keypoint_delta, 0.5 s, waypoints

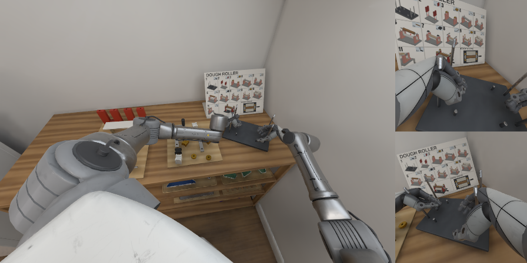R 343 607 532, -67 70 26, 37 1 93, 50, tips 13 18 134, 25 84 135, 6 84 136, -11 84 132. L 254 623 631, 72 70 1, 2 0 -100, 0, tips 19 -48 128, 23 -54 136, 5 -44 130, -11 -51 131. Base. Head 36 47. Camera 690, 0 73 68, 100 0 0

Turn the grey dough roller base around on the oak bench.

R501499501502503500502502500t500500500m500500500r500500500 L500499499500501496500501505t498513503i504497501m501493505r500499500 B500500500 E499500
